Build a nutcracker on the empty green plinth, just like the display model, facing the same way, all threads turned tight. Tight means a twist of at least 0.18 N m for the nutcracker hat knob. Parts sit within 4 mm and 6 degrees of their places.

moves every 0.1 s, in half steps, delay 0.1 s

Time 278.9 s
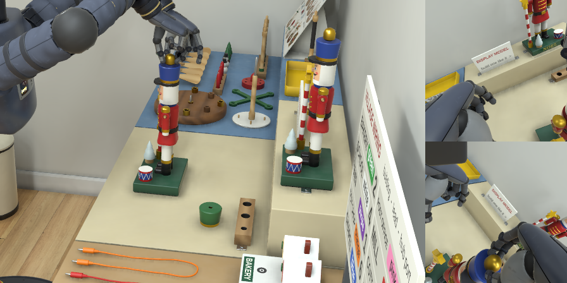C525 R484646690499600500600501509020t513526624i524560626m506561625r490540560l479539555e438601612 L491658727500597476400500501047t515496624i515411625m506457574r490460566l478461560e422615806

R500500500499538498500t506530489i497485494r500501497l500501498
R499500498500518500500l500501498
Rt508530489
Rm498486493r499501499l500501499
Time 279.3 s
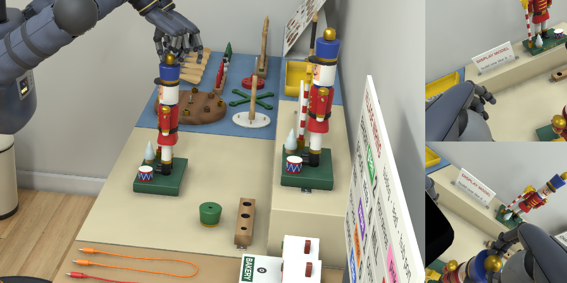C525 R484646690500600500598500483019t512526624i524560625m507561625r490541557l479541552e437598616 L492658727500597476400500501047t515496624i515411625m506457574r490460566l478461560e422615806

hold
Rt506523493i497489496m499489495
R500500500500498500500t502508499i499496499m501496499r501500500
R500500500500496500500t500499500i500501500m501501500r501499500l500499500
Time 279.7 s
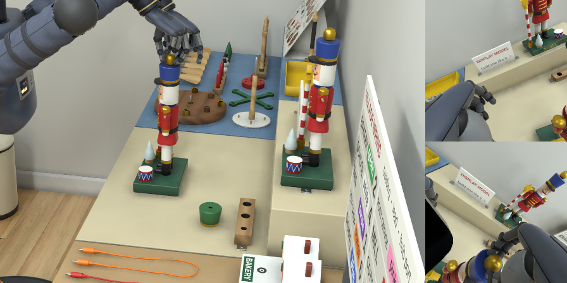C525 R484646690500600500599500483020t512526624i524560626m506561625r490542556l478541551e437598616 L492658727500597476400500501047t515496624i515411625m506457574r490460566l478461560e422615806

R500500500500494500500t500498500i500502500m501502500
R499500498500490500500t500497500i500503500m500503500
R499500498500474500500t500497500i500504500m500504500
R500500500501458502500t501494500i500511500m500509500r500499502l500500502
